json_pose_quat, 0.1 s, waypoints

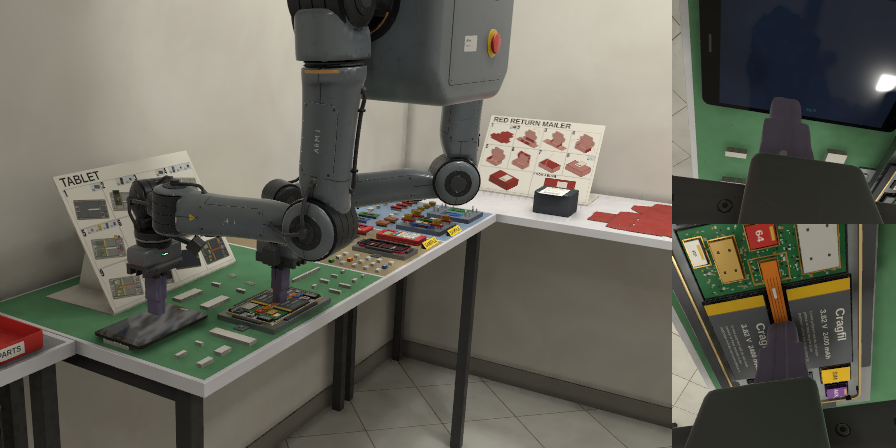R 314 -22 30, 1 0 -100, 100 2 1, 0. L 411 235 61, 0 0 -100, 2 -100 0, 0. Base. Camera -557 1192 583, 50 -83 -26, -85 -53 3
{"right": {"position": [0.314, -0.022, 0.030], "rotation": [0.001, 0.699, 0.715, 0.004], "gripper": 0.000}, "left": {"position": [0.411, 0.235, 0.061], "rotation": [0.002, 1.000, 0.011, -0.001], "gripper": 0.000}, "base": [0.000, 0.000, 0.000]}

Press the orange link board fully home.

{"right": {"position": [0.342, -0.035, 0.048], "rotation": [0.000, 0.698, 0.716, -0.001], "gripper": 0.029}, "left": {"position": [0.409, 0.234, 0.062], "rotation": [0.002, 1.000, 0.009, -0.002]}}
